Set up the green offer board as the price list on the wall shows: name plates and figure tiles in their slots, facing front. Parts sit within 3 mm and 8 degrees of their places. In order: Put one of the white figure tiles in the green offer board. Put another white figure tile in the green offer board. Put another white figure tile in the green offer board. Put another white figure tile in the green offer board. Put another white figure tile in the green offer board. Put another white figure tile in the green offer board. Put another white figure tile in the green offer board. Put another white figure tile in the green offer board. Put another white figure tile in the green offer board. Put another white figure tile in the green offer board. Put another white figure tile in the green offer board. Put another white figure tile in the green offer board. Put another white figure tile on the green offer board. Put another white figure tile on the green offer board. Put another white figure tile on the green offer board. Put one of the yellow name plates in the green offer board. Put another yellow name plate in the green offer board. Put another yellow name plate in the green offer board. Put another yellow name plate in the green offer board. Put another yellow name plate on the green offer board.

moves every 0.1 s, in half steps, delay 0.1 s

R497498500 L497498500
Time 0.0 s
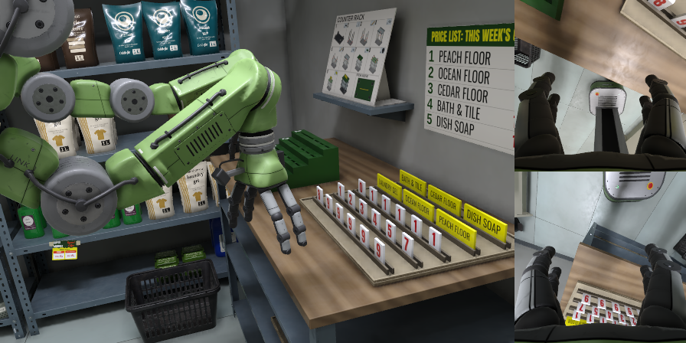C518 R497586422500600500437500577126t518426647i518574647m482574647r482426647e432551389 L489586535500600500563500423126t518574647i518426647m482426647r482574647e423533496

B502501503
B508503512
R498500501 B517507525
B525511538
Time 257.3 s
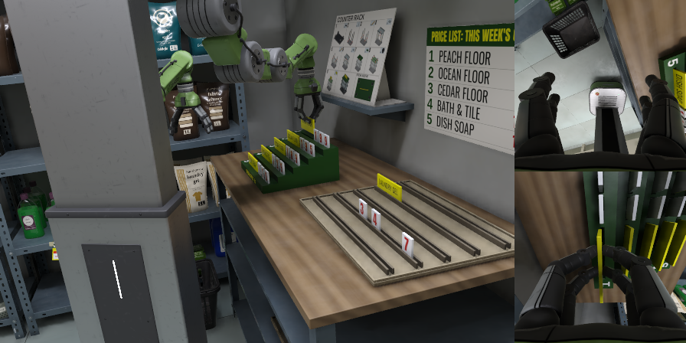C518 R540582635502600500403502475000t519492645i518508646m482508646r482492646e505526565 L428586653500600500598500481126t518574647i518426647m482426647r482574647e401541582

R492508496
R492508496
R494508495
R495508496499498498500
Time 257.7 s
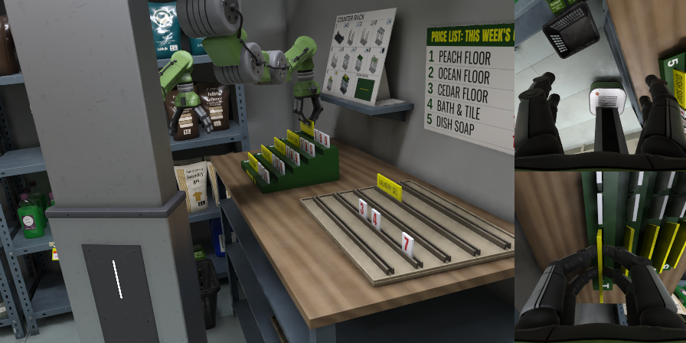C518 R540584634502600501403502475000t519492645i518508646m482508646r482492646e505528564 L428586653500600500598500481126t518574647i518426647m482426647r482574647e401541582

R496510498
R499508498500500500500
R498508497
R498508497
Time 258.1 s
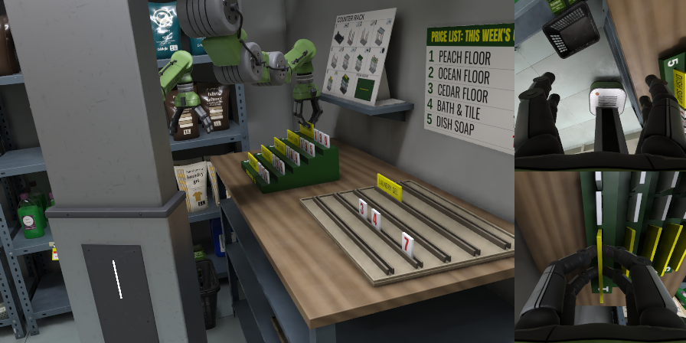C518 R540587634502600500403502474000t519492645i518508646m482508646r482492646e505528564 L428586653500600500598500481126t518574647i518426647m482426647r482574647e401541582

R496510495
R499510496
R499510496
R498506497
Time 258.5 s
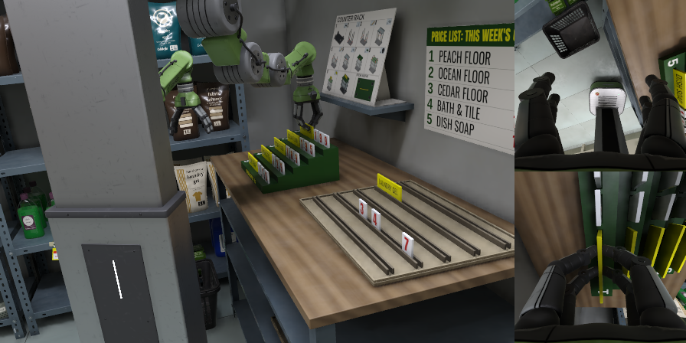C518 R539589634502600500403502474000t519492645i518508646m482508646r482492646e505529564 L428586653500600500598500481126t518574647i518426647m482426647r482574647e401541582

hold
hold
Rt500510495i500486493m500485493r500516492
Rt500502499i500497499m500497499r500503499
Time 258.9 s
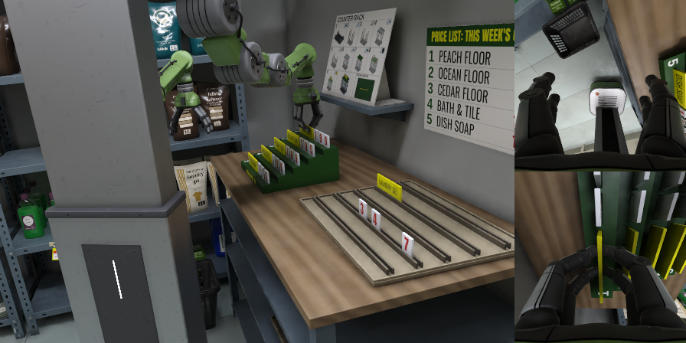C518 R539590635502600500403502474001t519492645i518508646m482508646r482492646e504529564 L428586653500600500598500481126t518574647i518426647m482426647r482574647e401541582

R500498497t500499500i500501500m500501500r500499500
R499496498t500498500i500501500m500501500r500499500
R498496497t500498500i500502500m500502500r500498500
R498492497t500498500i500502500m500502500r500498500
R498472497t500495500i500506500m500506500r500494500
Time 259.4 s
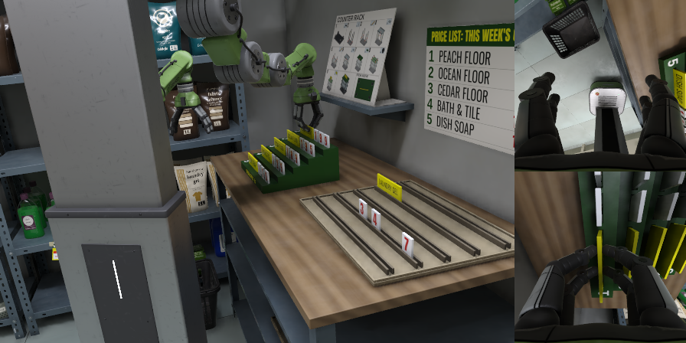C518 R539589634502600500403502474006t519489646i518511646m482511646r482489647e505529564 L428586653500600500598500481126t518574647i518426647m482426647r482574647e401541582

R499452488r500495500
R508460453
R516478414t500499501
R521492393t500499501r500499500
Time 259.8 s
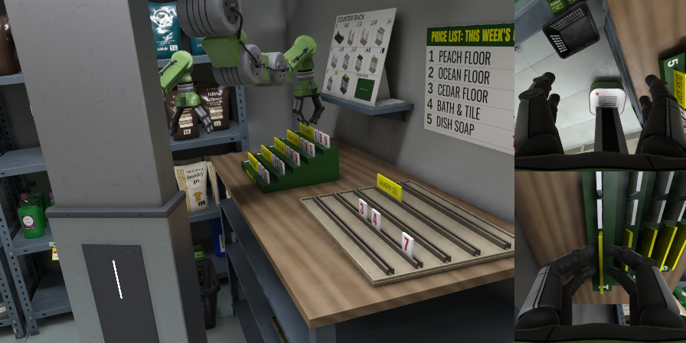C518 R541582628503600501403503474015t519484646i518516646m482516646r482484646e504532557 L428586653500600500598500481126t518574647i518426647m482426647r482574647e401541582

R524494386
R524498386
R524498386
R524498386
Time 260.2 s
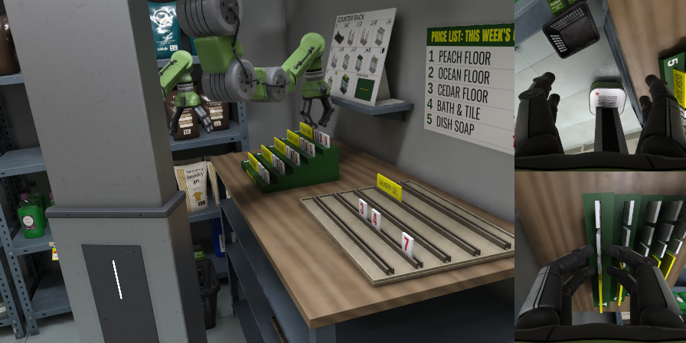C518 R546581605503600501403503474017t519484647i518516646m482516646r482484647e502539540 L428586653500600500598500481126t518574647i518426647m482426647r482574647e401541582

R524498386
R524500386
R523504389497500500500
R520522399
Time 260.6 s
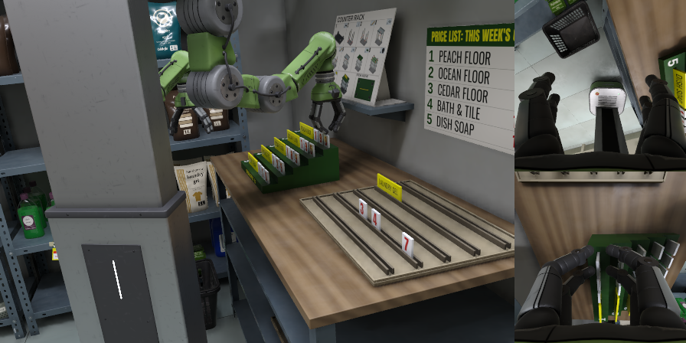C518 R552581581503600501403503474017t519484647i518516646m482516646r482484647e499542525 L428586653500600500598500481126t518574647i518426647m482426647r482574647e401541582

R518540415
R511550447
R502546476
R500528493
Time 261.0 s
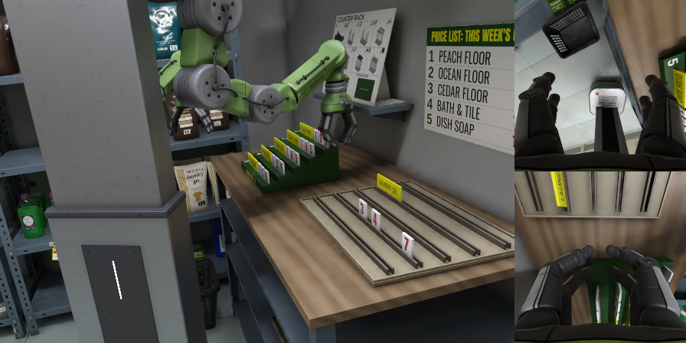C518 R555590567503600501403503474017t519484647i518516646m482516646r482484647e496548519 L428586653500600500598500481126t518574647i518426647m482426647r482574647e401541582

hold
hold
hold
hold
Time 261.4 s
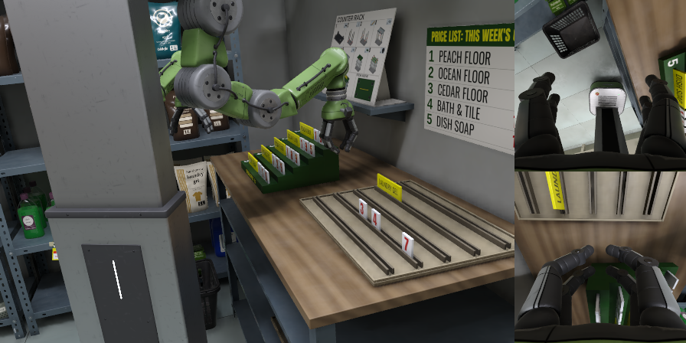C518 R555592566503600500403503474017t519484647i518516646m482516646r482484647e496548518 L428586653500600500598500481126t518574647i518426647m482426647r482574647e401541582

hold
hold
hold
hold
